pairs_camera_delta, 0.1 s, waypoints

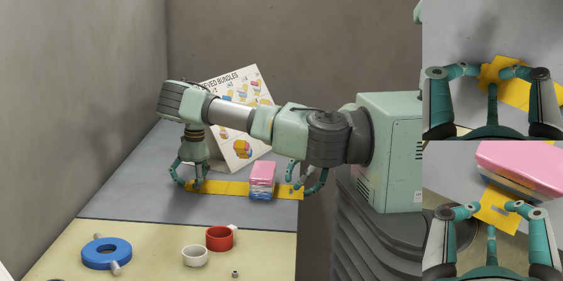R 246 126 1641, -61 79 9, 15 1 99, 52, tips 0 -33 146, 28 16 146, -33 16 147. L -54 136 1713, -4 94 33, 64 -23 73, 31, tips 0 20 131, 27 -16 133, -17 -10 130. Base. Camera 674, -1 -95 -32

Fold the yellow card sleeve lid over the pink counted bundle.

R: position x=-2 y=+0 z=+0 rotation rx=+0.0 ry=+0.5 rz=+0.7 grip=-15 index index_x=+1 index_y=+0 index_z=+0 middle middle_x=+12 middle_y=+2 middle_z=-1 | L: position x=+4 y=+4 z=-1 rotation rx=-0.1 ry=+0.4 rz=-0.5 grip=-15 thumb thumb_x=+0 thumb_y=+0 thumb_z=+0 index index_x=-10 index_y=+6 index_z=-3 middle middle_x=+0 middle_y=+0 middle_z=+0 | base forward=+0 left=+0 turn_left=+0.0
